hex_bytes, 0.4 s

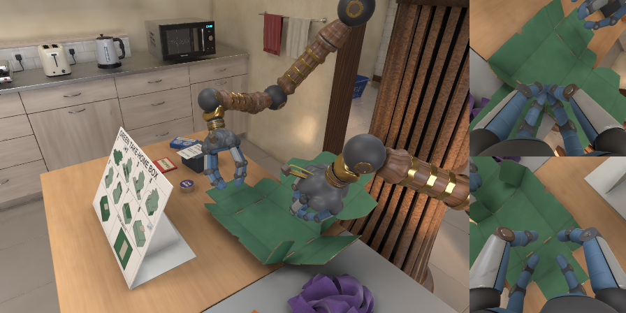R -22 580 834, 23 83 -50, -58 53 62, 60, tips 0 -40 179, 39 0 179, 0 40 179, -40 0 179. L 173 550 661, -31 85 42, -51 -52 68, 3, tips 0 10 180, 11 -1 180, 1 -13 180, -11 -2 180. Base. Camera 1487, -1 50 87, 100 1 0

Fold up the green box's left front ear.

9AEA417E689C93074BB1A8008008008008008008008008008008008008097D3C6C800800800FFF80080D7FD80E80D7FA8008008007F27FB7FE800800800
